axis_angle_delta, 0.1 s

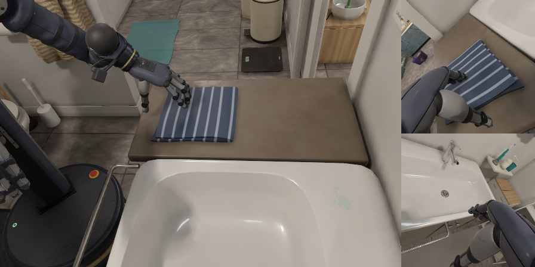R 552 103 1093, 0 0 -100, 100 0 0, 96, tips 15 -12 123, 21 106 124, 4 106 125, -13 107 122, -28 104 102. L 395 441 879, 1 2 -100, -72 -70 -2, 93, tips 31 0 126, 21 -107 124, 4 -111 125, -13 -114 119, -30 -109 99. Camera 980 195 1434, -58 34 -74, 61 78 -12

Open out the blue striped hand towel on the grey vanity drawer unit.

right position: 0.0 -0.1 0.0
left position: 0.0 -0.1 0.0; gripper: 9.6; thumb: -1.6 1.3 -0.3; index: 0.0 0.0 0.0; middle: 0.0 0.4 0.0; ring: 0.1 0.6 0.2; little: 0.2 0.4 0.3
